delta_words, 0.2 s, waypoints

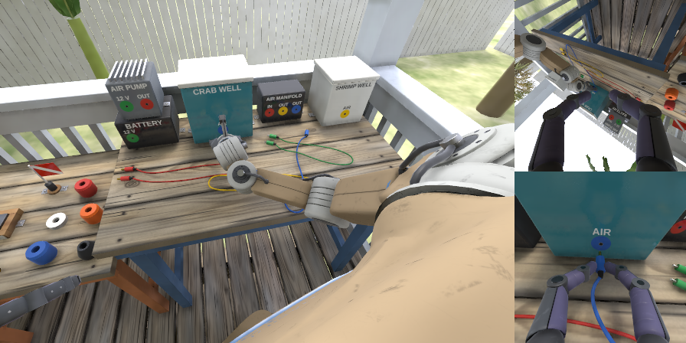R -109 504 603, -19 51 84, 97 0 22, 8, tips 0 -12 146, 0 12 147. L -258 323 84, 37 63 68, -81 57 -8, 27, tips 0 22 146, 0 -21 146. Base. Head -42 48. Camera 1379, 0 74 67, 100 0 0

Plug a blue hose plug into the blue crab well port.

R right 1 away 1 close 8t500517492i500473486 L right 0 open 1t500500500i500500500 B500500500
